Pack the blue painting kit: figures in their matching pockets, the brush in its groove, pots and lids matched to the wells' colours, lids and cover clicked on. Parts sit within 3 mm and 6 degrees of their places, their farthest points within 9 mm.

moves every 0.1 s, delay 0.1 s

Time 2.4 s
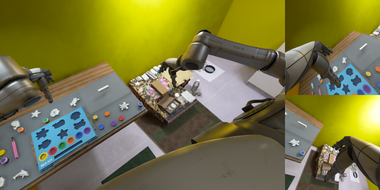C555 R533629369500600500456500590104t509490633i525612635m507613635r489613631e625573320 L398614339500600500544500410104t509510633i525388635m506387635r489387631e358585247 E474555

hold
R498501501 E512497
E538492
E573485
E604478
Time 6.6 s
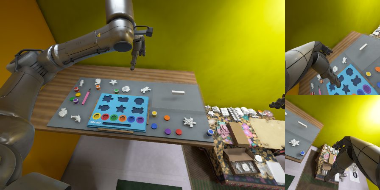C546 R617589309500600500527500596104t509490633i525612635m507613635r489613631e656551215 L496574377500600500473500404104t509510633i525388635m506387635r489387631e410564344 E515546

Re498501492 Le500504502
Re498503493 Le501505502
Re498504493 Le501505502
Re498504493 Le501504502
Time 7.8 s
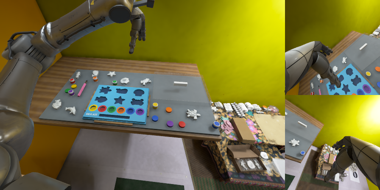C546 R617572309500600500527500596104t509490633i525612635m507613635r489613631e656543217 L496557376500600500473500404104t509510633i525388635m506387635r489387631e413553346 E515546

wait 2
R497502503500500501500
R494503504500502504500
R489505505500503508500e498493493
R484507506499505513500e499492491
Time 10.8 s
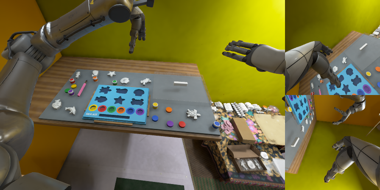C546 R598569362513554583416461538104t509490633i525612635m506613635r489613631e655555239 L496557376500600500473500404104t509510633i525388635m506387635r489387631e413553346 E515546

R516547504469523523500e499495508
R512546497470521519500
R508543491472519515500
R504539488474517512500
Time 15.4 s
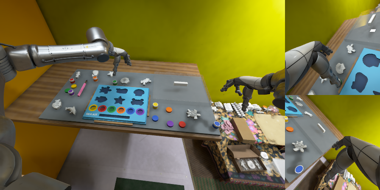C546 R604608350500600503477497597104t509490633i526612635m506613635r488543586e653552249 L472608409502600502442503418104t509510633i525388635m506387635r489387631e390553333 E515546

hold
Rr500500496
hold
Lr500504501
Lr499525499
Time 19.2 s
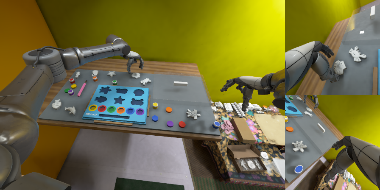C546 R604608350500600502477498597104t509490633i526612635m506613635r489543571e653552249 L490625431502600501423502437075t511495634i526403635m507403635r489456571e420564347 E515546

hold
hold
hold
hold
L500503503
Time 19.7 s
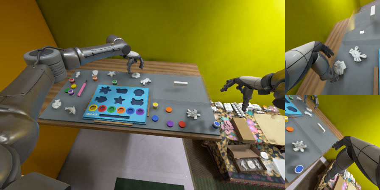C546 R604608350500600502477498597104t509490633i526612635m506613635r489543571e653552249 L490625431502600502423503437075t511495634i526403635m507403635r489456571e420564347 E515546

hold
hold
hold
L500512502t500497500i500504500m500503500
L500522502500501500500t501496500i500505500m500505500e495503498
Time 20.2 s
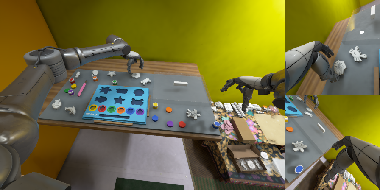C546 R604608350500600503477497597104t509490633i526612635m506613635r489543571e653552249 L490625432502600502423503437075t511495634i526403635m507403635r489456571e420565347 E515546

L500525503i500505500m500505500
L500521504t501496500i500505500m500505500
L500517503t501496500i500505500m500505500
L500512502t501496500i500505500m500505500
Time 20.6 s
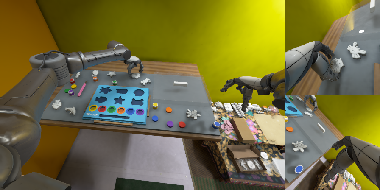C546 R604609350500600502477498597104t509490633i526612635m506613635r489543571e653552249 L490635432502600502422503437064t512490634i526410635m507409635r489456571e422569347 E515546

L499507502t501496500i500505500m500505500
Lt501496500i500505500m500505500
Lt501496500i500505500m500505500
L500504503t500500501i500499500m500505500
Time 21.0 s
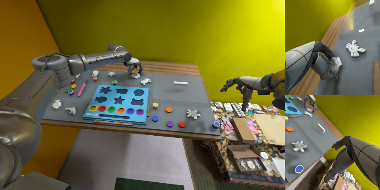C546 R604609350500600503477497597104t509490633i526612635m506613635r489543571e653552249 L490636432502600502422503437055t512487634i526415635m507416635r489456571e423570347 E515546

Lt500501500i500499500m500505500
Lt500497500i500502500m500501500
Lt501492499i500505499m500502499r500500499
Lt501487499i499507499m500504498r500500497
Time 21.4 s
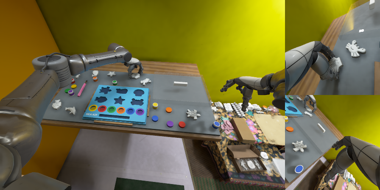C546 R604609350500600503477497597104t509490633i526612635m506613635r489543571e653552249 L490636432502600502422502437054t512488634i526417635m507418636r489456571e423570347 E515546

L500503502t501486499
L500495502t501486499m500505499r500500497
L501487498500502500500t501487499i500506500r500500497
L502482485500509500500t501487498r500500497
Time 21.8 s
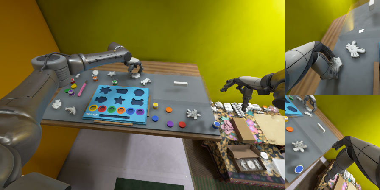C546 R604609350500600502477498597104t509490633i526612635m506613635r489543571e653552249 L490633431502600502422502438052t513486634i526417635m507418635r489456567e421568347 E515546

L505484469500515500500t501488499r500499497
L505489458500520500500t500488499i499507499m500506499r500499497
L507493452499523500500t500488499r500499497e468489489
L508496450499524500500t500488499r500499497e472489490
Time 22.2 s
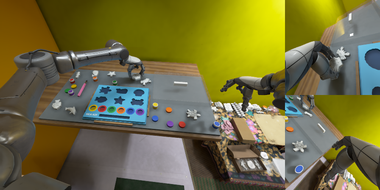C546 R604609350500600503477497597104t509490633i526612635m506613635r489543571e653552249 L492628414502600502408502461052t513486634i526417636m507418635r489455563e411565344 E515546

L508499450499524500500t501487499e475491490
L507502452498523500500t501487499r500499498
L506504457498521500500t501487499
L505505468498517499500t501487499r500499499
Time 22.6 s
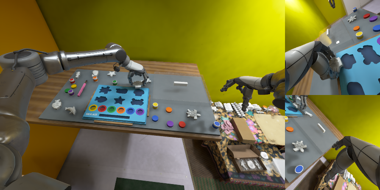C546 R604608350500600503477497597104t509490633i526612635m506613635r489543571e653552249 L495627394502600502400502492052t513486634i526417636m507418635r489454560e404563341 E515546

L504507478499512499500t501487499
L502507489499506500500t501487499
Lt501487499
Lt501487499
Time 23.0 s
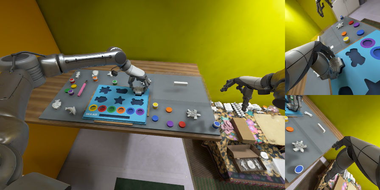C546 R604608350500600503477497597104t509490633i526612635m506613635r489543571e653552249 L496629387502600501400502503052t513486634i526417636m507418635r489453560e403565340 E515546

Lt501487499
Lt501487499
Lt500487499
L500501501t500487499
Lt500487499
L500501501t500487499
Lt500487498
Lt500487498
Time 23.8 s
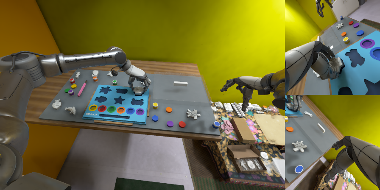C546 R604608350500600503477497597104t509490633i526612635m506613635r489543571e653552249 L496628387502600500400502503052t513486634i526417636m507418635r489453560e403565340 E515546

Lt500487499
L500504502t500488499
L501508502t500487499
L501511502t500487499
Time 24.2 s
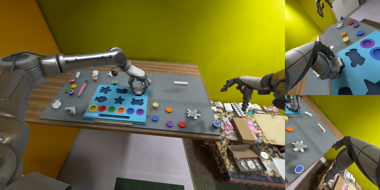C546 R604608350500600503477497597104t509490633i526612635m506613635r489543571e653552249 L496629387502600500400502503052t513486634i526417636m507419635r489453560e404565340 E515546

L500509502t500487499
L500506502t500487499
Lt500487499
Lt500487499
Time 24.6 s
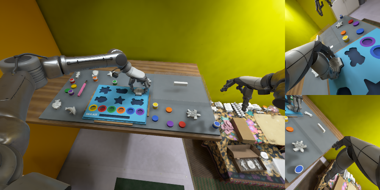C546 R604608350500600503477497597104t509490633i526612635m506613635r489543571e653552250 L496631388502600500400502503052t513486634i526417636m507419635r489453560e404566341 E515546

Lt500487499
Lt500487499
Lt500494500i499503500m500503500
L499504502t500500499i500501500m500501500
Lt500501500i500499500m500499500
hold
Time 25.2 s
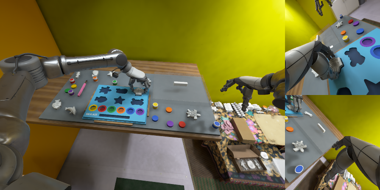C546 R604608350500600503477497597104t509490633i526612635m506613635r489543571e653552250 L496631388502600501400502503054t512487634i526416636m507418636r489453560e404566341 E515546

Lt500501501i500499500m500499500
Lt500501500i500499500m500499500
Lt499505500i500495500m500494500r500500501
Lt499509500i500491500m500490500r500502505
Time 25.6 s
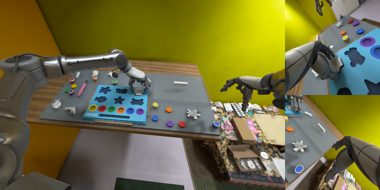C546 R604608350500600503477497597104t509490633i526612635m506613635r489543571e653552250 L496631388502600501400502503057t512488634i526414636m507415636r489453560e404566341 E515546

Li500493500r500501505
Lt499508499r500501506
Li499499500r500501506
hold
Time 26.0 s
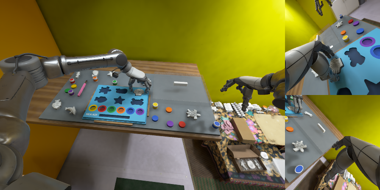C546 R604608350500600503477497597104t509490633i526612635m506613635r489543571e653552250 L496631388502600500400502503073t511496634i526407636m507407636r489455567e404567341 E515546

Lr500501504
Lt501497501r500501502
Lt500495501m500502500
Lt501490501i500502500m500504499r500500498
Lt501486500i500505500m500506499r500500497
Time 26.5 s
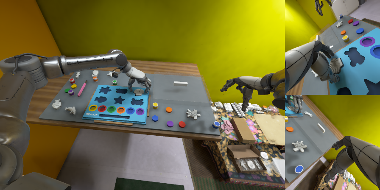C546 R604608350500600503477497597104t509490633i526612635m506613635r489543571e653552250 L496631388502600501400502503072t511496634i525407636m507408636r489456571e404566341 E515546

Lt501487500r500500497
Lt500500499i500498500m500496501r500500502
L501503501t499505500
L501502501
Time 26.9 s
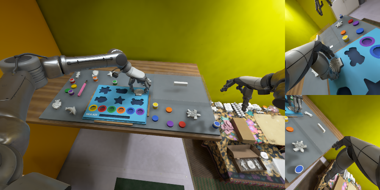C546 R604608350500600503477497597104t509490633i526612635m506613635r489543571e653552250 L496631388502600501400502503062t512488634i525409636m507409635r489456570e404566341 E515546

L500500502t499505500m500499500
L497494501
L493485500t500501500
L481483498500499500500t500499500e477480490
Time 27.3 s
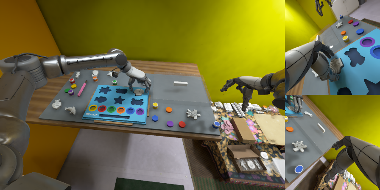C546 R604608350500600502477498597104t509490633i526612635m506613635r489543571e653552249 L496629387502600500400502503070t511493634i525407636m507407636r489456571e402565340 E515546

L463488495500497500500t500498500
L450493492499496500500
L445497490499495500500
L445498491499495500500
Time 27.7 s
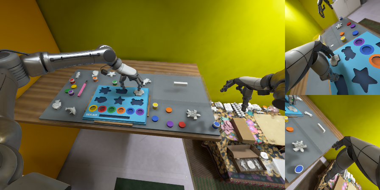C546 R604609350500600503477497597104t509490633i526612635m506613635r489543571e653552249 L480624384502600501400502498069t512492634i525407636m507407636r489456571e388559331 E515546

L445499490499495500500
L444499491499495500500e462475464
L445500491499496500500
L445500491499496500500
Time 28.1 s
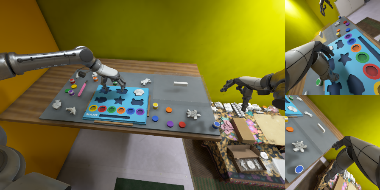C546 R604609350500600503477497597104t509490633i526612635m506613635r489543571e654552250 L456623380503600501400503491069t512492634i525407636m507407636r489456571e374551318 E515546

L445501490500495501500
L445501490500495501500
L444501490499495500500
L445501491499495500500
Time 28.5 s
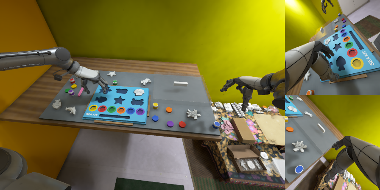C546 R604609350500600503477497597104t509490633i526612635m506613635r489543571e654552250 L433622375503600501401503484069t512492634i525407636m507407636r489456571e364544304 E515546

L445502491499495501500
L445502491500495501500
L445502490500496500500
L446503490499496500500
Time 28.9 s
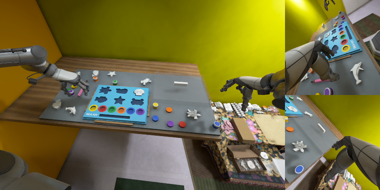C546 R604609350500600503477497597104t509490633i526612635m506613635r489543571e654552250 L409622371503600502403503477069t512492634i525407636m507407636r489456571e360537294 E515546

L448505491499495501500
L454507493499496501500
L463508494499497501500
L477507496500498501500
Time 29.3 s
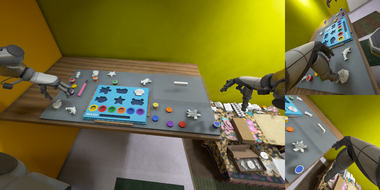C546 R604609350500600503477497597104t509490633i526612635m506613635r489543571e654552250 L388624367503600501404503471069t512492634i525407636m507407636r489456571e359534290 E515546

L490505499
hold
hold
hold
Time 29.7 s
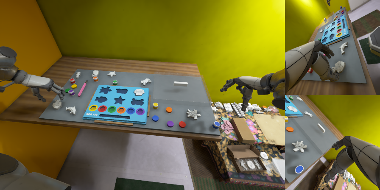C546 R604609350500600502477498597104t509490633i526612635m506613635r489543571e654552250 L384625366502600501405502470069t512492634i525407636m507407636r489456571e359534289 E515546

hold
hold
L502500500
hold
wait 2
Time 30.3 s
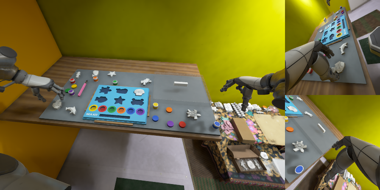C546 R604609350500600502477498597104t509490633i526612635m506613635r489543571e654552250 L384625365502600501405502470069t512492634i525407636m507407636r489456571e359533289 E515546

L501512502t500498500m500502500
L502522502t501495500i500503499m500505499
L502525502500499500500
L501520502500499500500t501495500i500504500m500505500e500501501
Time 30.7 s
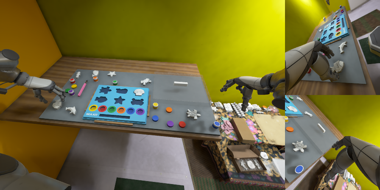C546 R604609350500600503477498597104t509490633i526612635m506613635r489543571e654552250 L384631366502600501405502469063t512489634i525409635m507410635r489456571e359537291 E515546

L501515502t501496500i500505500m500505500e501497501
L501511502t501496500i500505500e500497499
L501507501t501496500i500505500m500505500
Lt501496500i500505500m500505500
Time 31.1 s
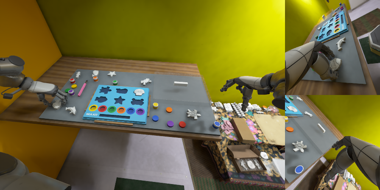C546 R604608350500600502477498597104t509490633i526612635m506613635r489543571e654552250 L384636366502600501405503469053t513484634i525414635m507416635r489456571e359539293 E515546

Li500505500m500505500
Lt501496500i500504500m500505500
Lt501496500i500504500m500505500
Li500504500m500505500
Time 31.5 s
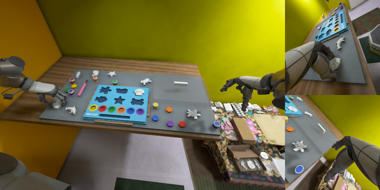C546 R604608350500600503477498597104t509490633i526612635m506613635r489543571e654552250 L384636366502600501405502469046t513483634i525420635m507422635r489456571e359539293 E515546

Lt501495500i500504500m500505500
Li500504500m501500500
Lt500499500i500504500m500499500
Li500501500
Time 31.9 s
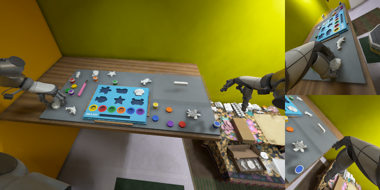C546 R604608350500600503477498597104t509490633i526612635m506613635r489543571e654552250 L384636366502600501405502469042t513482634i525424635m507425635r489456571e359539293 E515546

L501502501t501494499m500503499
Lt501489499i500502500m500506499r500500497
Lt501486498i500505499m500507498
Lt501487499r500500497
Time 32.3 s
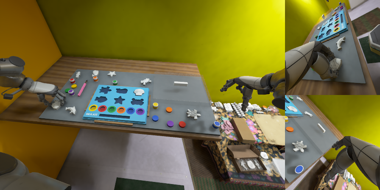C546 R604608350500600503477498597104t509490633i526612635m506613635r489543571e654552250 L384636366502600501405502469040t513481634i525424636m507426635r489456570e359539293 E515546

Lt501487498i499506498m500507498r500500497
Lt501487498r500500497
L502502501t501487498i499505499r500500497
L502500501t501486498r500499497
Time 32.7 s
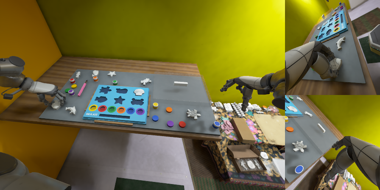C546 R604608350500600503477498597104t509490633i526612635m506613635r489543571e654552250 L384636366502600501405502469039t513481634i525425635m507426635r489456566e359539293 E515546

L504493501500499499500t501486498r500499497
L508485502500496499500t501487498r500499497
L522482504500489500500t501487498r500499497
L536485506500481501500
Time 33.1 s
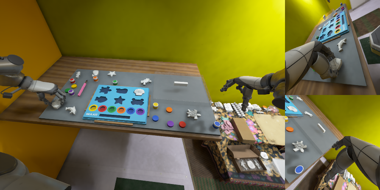C546 R604608350500600502477498597104t509490633i526612635m506613635r489543571e654552250 L386632366502600501407503465039t513481634i525425635m507426635r489455562e359535290 E515546

L541490506500479501500
L539494506500480500500
L536497506500481500500
L533498506501483499500
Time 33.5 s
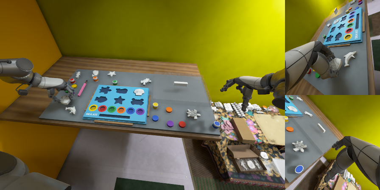C546 R604608350500600502477498597104t509490633i526612635m506613635r489543571e653552250 L401628368501600501421501439039t513481634i525425635m507426635r489454561e359531288 E515546

L531497506501485499500
L530498505501486499500
L530499504501486499500
L536501505500483500500e496516499
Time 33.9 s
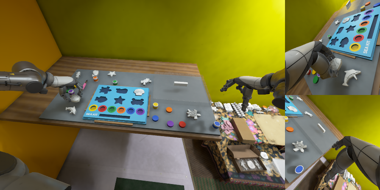C546 R604608350500600502477498597104t509490633i526612635m506613635r489543571e654552250 L414626370501600501436502423039t513481634i525425635m507426635r489454561e359534289 E515546

L545501508500476500500e497532507
L550501510501472499500e502546515
L550501511502472499500e508551521
L541504509502477500500e512545523
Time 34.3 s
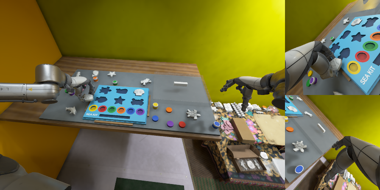C546 R604609350500600502477498597104t509490633i526612635m506613635r489543571e654552250 L433626372501600501465502406039t513481634i525425635m507426635r489454561e360554298 E515546

L531506507501484500500
L518507504500491500500
hold
L502502501
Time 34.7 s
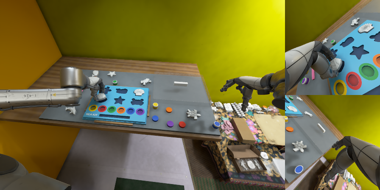C546 R604609350500600502477498597104t509490633i526612635m506613635r489543571e653552250 L444628374501600502486503401039t513481634i525425635m507426635r489454561e365566304 E515546

hold
hold
hold
L500502501
L499503501
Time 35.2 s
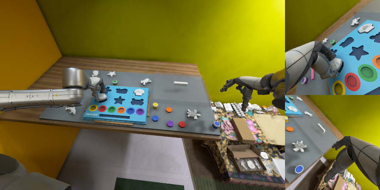C546 R604609350500600502477498597104t509490633i526612635m506613635r489543571e653552250 L444628374501600503486503401039t513481634i525425635m507426635r489454561e365566304 E515546

hold
hold
L500502502
L500506502
L499510501
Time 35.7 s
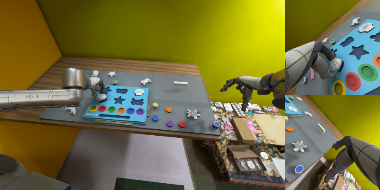C546 R604609350500600503477498597104t509490633i526612635m506613635r489543571e654552250 L443629374501600503486503401039t513481634i525425635m507426635r489454561e365566304 E515546

L499510501
L500508501
L500505501500499501500
hold
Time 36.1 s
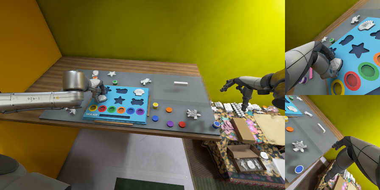C546 R604609350500600503477497597104t509490633i526612635m506613635r489543571e654552250 L443631374501600503486503401039t513481634i525425635m507426635r489454561e365568304 E515546

L500503501500500500500
hold
hold
Lt501490499i500504499m499505498r500499500
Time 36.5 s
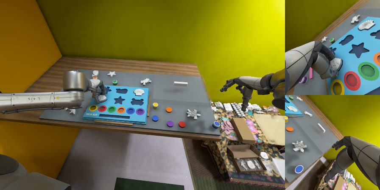C546 R604609350500600503477498597104t509490633i526612635m506613635r489543571e653552250 L443631374500600502486502401039t513481634i525425635m507426635r489454561e365568304 E515546

Lt500497500i500501500m500502500
L500504501t500501500i500499500m500499500r500501500
Lr500501500
Lt500501500i500499500
Lt500502500m500499500
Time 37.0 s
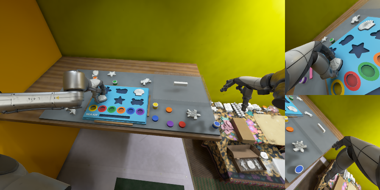C546 R604609350500600503477497597104t509490633i526612635m506613635r489543571e653552250 L443631374500600502486502401042t513481634i526423635m507424636r489455561e365568304 E515546

Lt499504500i500497500m500497500
Lt499508500i500491500m500491500r500501503
Lt498513500i500488500m500487499r500501506
Lt497517500i500488500m500487500r500501508
